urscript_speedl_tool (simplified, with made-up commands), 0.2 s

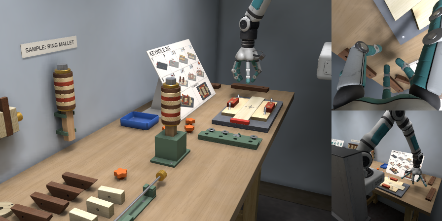R 374 376 1571, 1 100 0, -90 1 44, 48, tips 0 -32 147, 113 -36 129, 19 26 147, -19 26 147, -113 -36 129. Base. Camera 1309, 0 32 95, 100 1 0

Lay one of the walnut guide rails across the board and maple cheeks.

speedl(in_tool([-0.001, -0.001, 0.001, 0.00, 0.00, 0.00]), a=5)
rq_move(177)
set_thumb([0.000, 0.000, 0.000])
set_index([0.000, 0.000, 0.000])
set_middle([0.000, 0.000, 0.000])
set_ring([0.000, 0.000, 0.000])
set_little([0.000, 0.000, 0.000])
set_base([0.002, -0.228, 0.00])
